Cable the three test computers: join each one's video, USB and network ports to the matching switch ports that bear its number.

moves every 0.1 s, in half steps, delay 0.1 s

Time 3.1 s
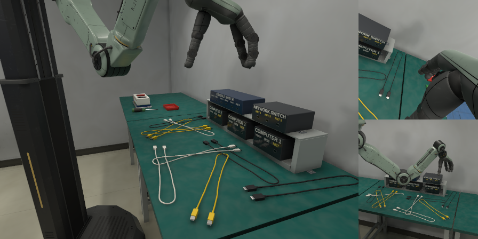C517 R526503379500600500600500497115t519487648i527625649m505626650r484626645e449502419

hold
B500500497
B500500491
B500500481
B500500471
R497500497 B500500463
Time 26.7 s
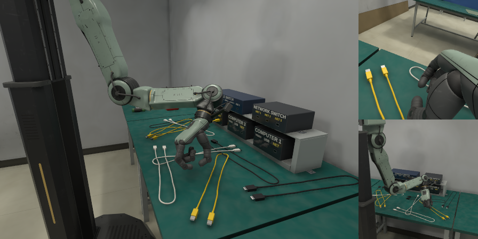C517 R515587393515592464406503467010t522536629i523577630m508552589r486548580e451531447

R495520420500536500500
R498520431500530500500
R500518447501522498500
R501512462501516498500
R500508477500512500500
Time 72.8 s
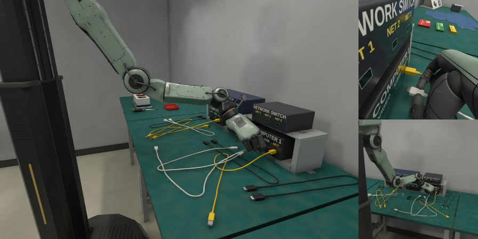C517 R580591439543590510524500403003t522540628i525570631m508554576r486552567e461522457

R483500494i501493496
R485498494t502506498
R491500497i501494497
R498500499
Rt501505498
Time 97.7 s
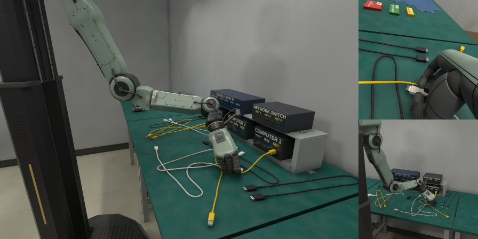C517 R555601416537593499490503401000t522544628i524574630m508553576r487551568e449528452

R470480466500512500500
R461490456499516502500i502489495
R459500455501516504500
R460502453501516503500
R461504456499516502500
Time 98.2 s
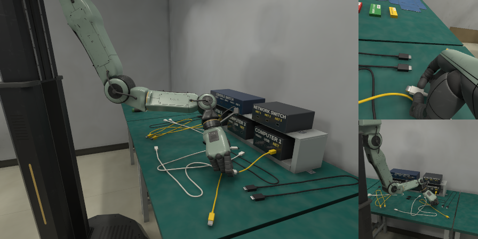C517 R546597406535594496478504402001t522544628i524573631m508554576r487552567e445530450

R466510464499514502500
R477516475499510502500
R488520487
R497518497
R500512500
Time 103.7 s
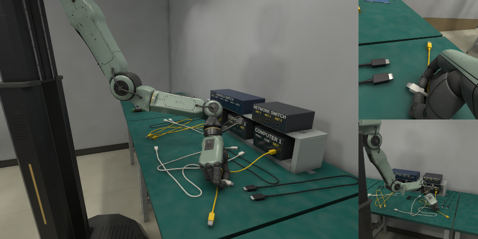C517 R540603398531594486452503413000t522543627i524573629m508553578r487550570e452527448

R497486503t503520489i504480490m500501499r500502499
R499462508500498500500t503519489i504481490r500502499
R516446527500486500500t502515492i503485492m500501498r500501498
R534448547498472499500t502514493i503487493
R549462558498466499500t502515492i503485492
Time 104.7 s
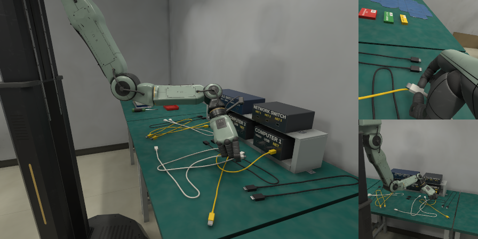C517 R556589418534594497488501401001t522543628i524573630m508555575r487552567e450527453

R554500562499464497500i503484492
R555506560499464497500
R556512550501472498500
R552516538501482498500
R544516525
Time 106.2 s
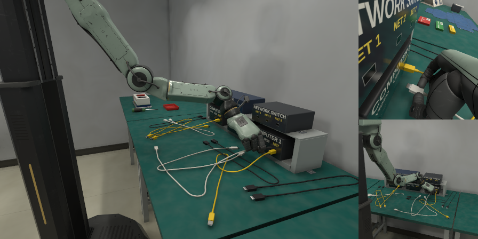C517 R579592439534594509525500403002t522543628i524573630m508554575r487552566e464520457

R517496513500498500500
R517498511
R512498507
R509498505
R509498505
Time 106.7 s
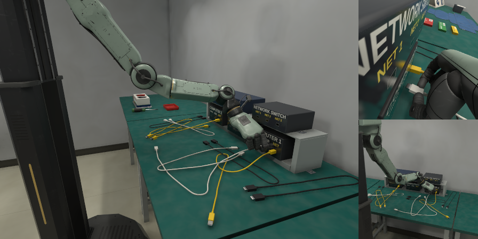C517 R582592441534594509525500403002t522543628i524573630m508554575r487552567e468518458

R509500503
R508500503
R506498500501506492500
R507498498503512486500t502508497i501492497m500500501r500500501
Rt503510496i501490496
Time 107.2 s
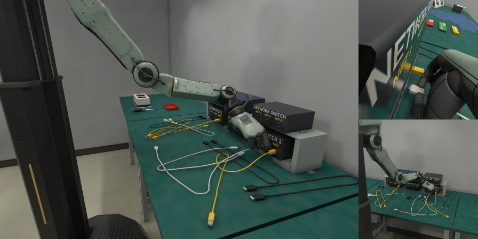C517 R584592441536593509524500403002t521543627i524573630m508554575r487552567e470516459

Rt504512495i502489495
Rt505514494i503487493
R506498500t505515492i503485492
Rt505516492i503484491
Rt505517492i503483491
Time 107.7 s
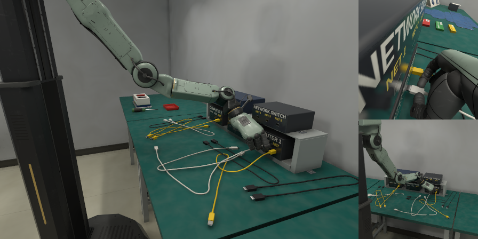C517 R585592441540591508520500402001t521543627i525573630m508555575r486552567e470516459

hold
R506498502501500498500
hold
hold
Rt506522486i498477485
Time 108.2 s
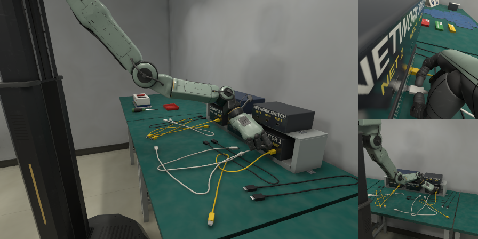C517 R584592441541591508520500402000t521544628i531572630m508555575r486552567e469517459

R507498505t507524485i499476484
R509498503t507525485i500475484
Rt508525485
R508498501
R509498503
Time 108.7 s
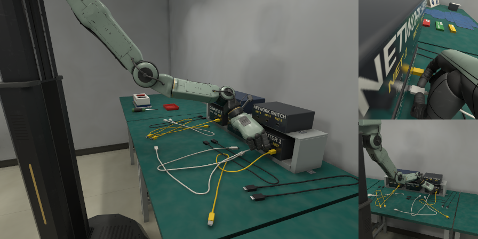C517 R585592441541591508520500402000t520544628i525573631m508555575r486552567e470516459

hold
hold
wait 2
R509498503
R511498504
R513496505
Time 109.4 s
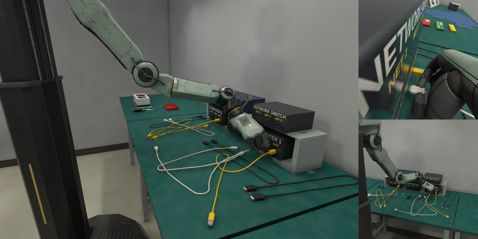C517 R585592441541591508520500402000t520544628i525572631m508555575r486552567e470516459

R515496506
R515496506
R517494506
R519494505
hold
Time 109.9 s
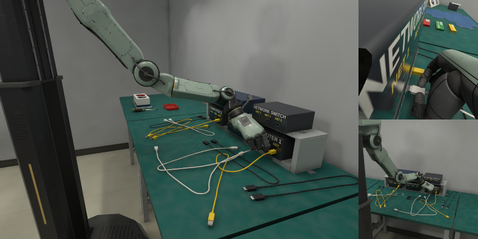C517 R585592441541591508520500402000t521544628i524572630m508555575r486552567e471515459

Rt506525485
hold
R515496506
hold
R515496506500500500500
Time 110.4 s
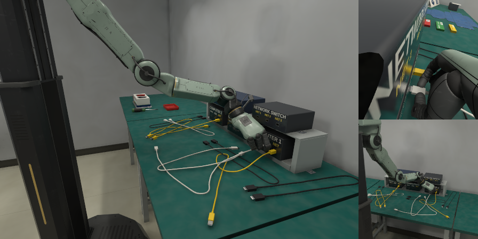C517 R586592441541591508520500402000t519544627i524573630m508555575r486552567e472515459

R514496507505502498500
R516496508510502497500
R517496506510500497500
R517496506506500496500
R518496504498502495500
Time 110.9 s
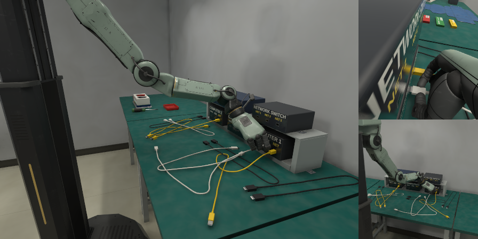C517 R586592442542590513518505402000t518545627i524572630m508555575r486552567e471515458

R519496505491500495500
R519496507489500494500
R519496507491500497500
R519496507496498499500
hold
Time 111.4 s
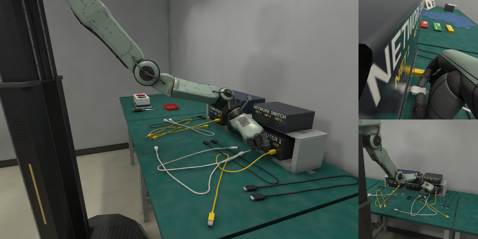C517 R586592442545589506516498401000t518545627i524573631m508555575r486552567e472515460

R519496507
hold
R519496507500500500500
R519496507502500501500
R519496505503498499500
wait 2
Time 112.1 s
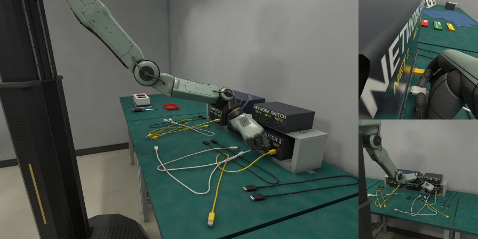C517 R586592442545589508517500401000t518545627i524573631m508555575r486552567e471515460

R519496507499502497500
R520498509498504495500
R520498509498504495500
R522496510498506495500
R522494510498506495500
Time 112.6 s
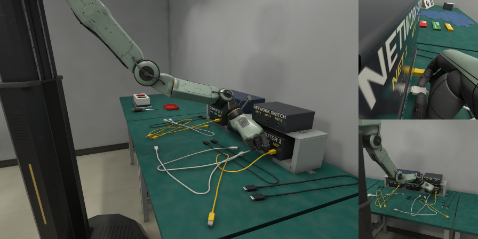C517 R587592442548588506514499401000t517545627i524573631m508555575r486552567e471515460

R523494508499504496500
R523494506505502498500
R524494505509500499500
R524494505511500500500
R524496505509500499500
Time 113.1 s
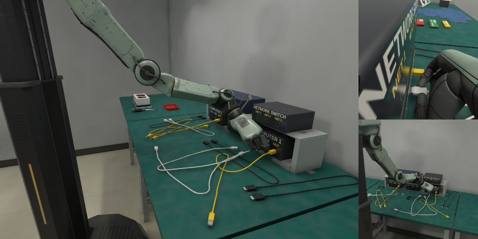C517 R587592442550586507510503401000t516545626i524573631m508555575r486552567e472515460

R523498506501500498500
R523498506494498498500
R523496508492498499500
R515494506489500500500
hold
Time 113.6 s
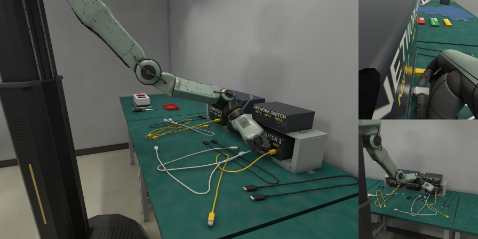C517 R588592442550586507510503401000t516545627i525572630m508555575r486552567e473514460

hold
R514492507505498498500
R514492507510498495500
R514492507510498495500
R515492506506498496500
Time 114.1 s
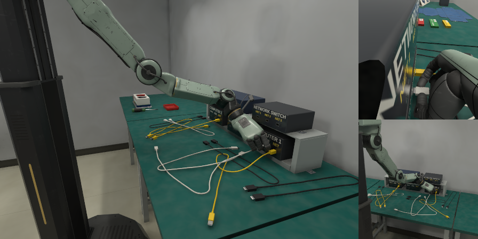C517 R588592442551586508509503401000t515546627i525572630m508555575r486552568e472514460

R515494506500498494500
R517496506494498493500
R517496506491498495500
R516496508489498496500
R516494508489498496500
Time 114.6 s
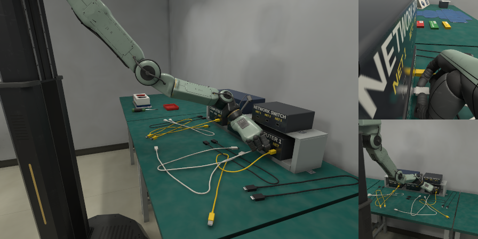C517 R588592442554584505509500400000t515546626i525572630m508555575r486552568e472514461

R516494510492498497500
R514492509
R514492509503498499500
R514492507508498501500
R514492507510498502500
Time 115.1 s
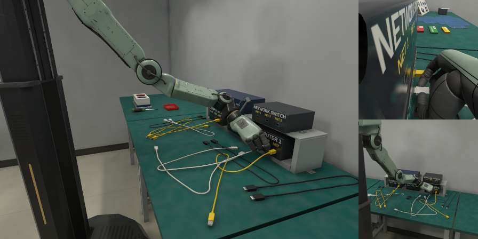C517 R588592442555583501510495401000t516546626i525572630m508555575r486552568e472514462

R514492507
hold
R516492508501498498500
hold
hold
R516490510497498497500
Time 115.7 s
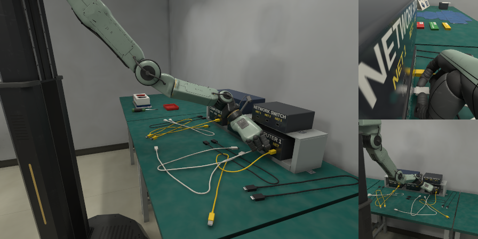C517 R588592442554584505510499400000t515546626i525572630m508555575r486552568e472515461

R515488512492498497500
R517488511491498497500
R517488511493498495500
R518488509501498496500
R518490509510498497500
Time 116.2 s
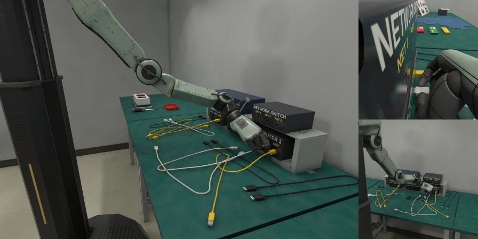C517 R589592442556583501510494401000t515546626i525572630m508555575r486552568e473514462

R518492509513498498500
R520492509513498500500
R519492511511498500500
R519492513511498500500
R519492513504498499500
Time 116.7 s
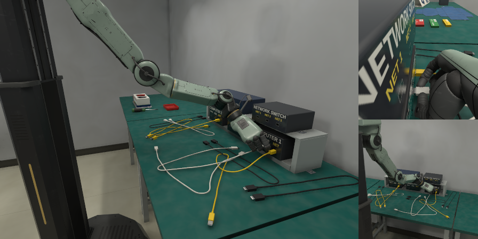C517 R589592442555583508509504400000t515547626i525572630m508555575r486552568e471515460

R519492511499496497500
R519492511495496496500
R519490511492496497500
hold
hold
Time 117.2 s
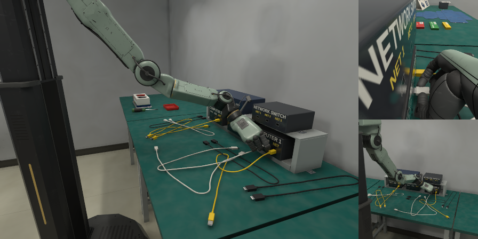C517 R589592442556583505509500400000t515547626i525572630m508555575r486552568e471515461

R512492507501500498500t510521488i504476485
R506496502500500500500t510518491i504479488
R498498499t509515493i502482491
R491498497500500500500t509513494i503484492
R487496495t507512495i499486492
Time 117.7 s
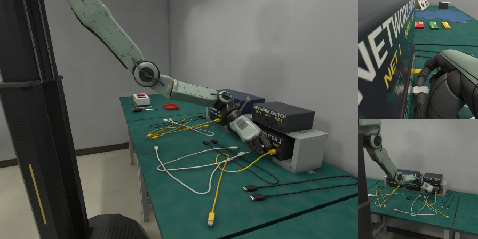C517 R588593442555583505509500400000t518546627i532571631m508555575r486552568e470516461

R484496496t505512495i494488493
R486496497t506511495i498487493
R492498497t506509496i500488494
Rt504506498i500492496r500500499
R502502501t504505498i501494497
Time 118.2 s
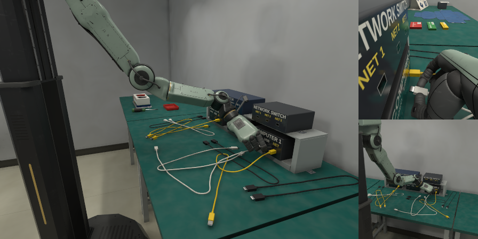C517 R585592441556583505509500400001t520544628i525572631m508555575r486552568e466519460

Rt503506498
hold
Ri500493497
R489498496
R472496490
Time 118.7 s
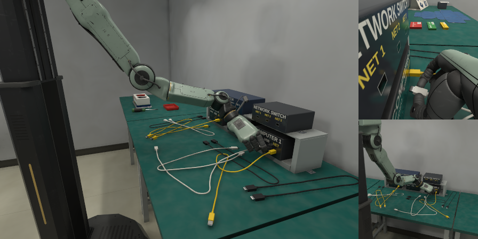C517 R585592441556583505509500400002t521543629i524573632m508555575r486552567e466519460

R451490478499504502500
R431482466500512506500r500500501
R422480457501520509500
R422484452500524511500t502508497i502492496
R426492452500528513500t502509496i502491495
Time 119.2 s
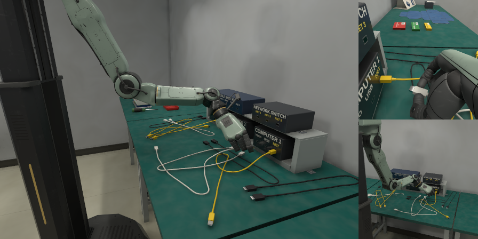C517 R568588432552586500498501400002t521543629i524573632m508555575r486552567e452527457

R432502454501530515500t502510496i502490495
R440514455501530515500t502511495i502489495
R447526457503532514500t503512494i502488494
R460538464502528511500t503512495
R475548474501520509500
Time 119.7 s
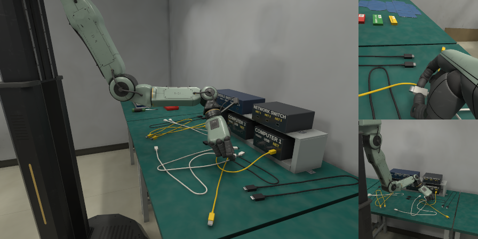C517 R550591419539591489471501404001t520543628i525572631m508555575r486552568e448529455

R488548487502512507500t502508497i501491496
R495538496t502509496
R498524499t502510496i501489495
R500510500t503509496i501490495
Rt503506498i501493497r500500499
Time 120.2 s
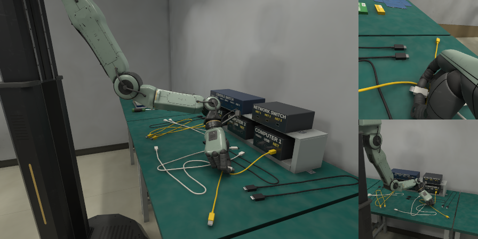C517 R548602417535593487464500407001t520543628i524572631m508555576r486552568e452527454

R500500500i501494497
hold
hold
Rt502503498i501497497m500499502r500499502
Rt502495500i500503499m500499507r500497507
